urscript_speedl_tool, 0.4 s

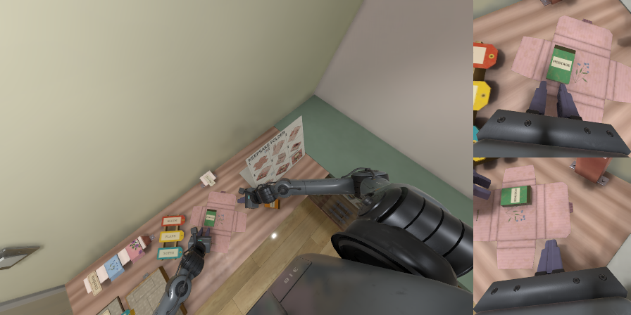R 21 868 162, -55 84 1, 2 0 100, 0. L -160 883 15, 3 83 55, 100 -1 -4, 24. Base. Camera 922, 0 90 44, 100 0 0

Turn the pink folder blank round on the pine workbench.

speedl(in_tool([0.091, -0.002, 0.110, 0.00, 0.00, 0.00]), a=5) # right
rq_move(255) # right
speedl(in_tool([-0.038, -0.008, -0.014, 0.04, -0.02, -0.03]), a=5) # left
rq_move(254) # left
set_base([0.000, 0.000, 0.000])
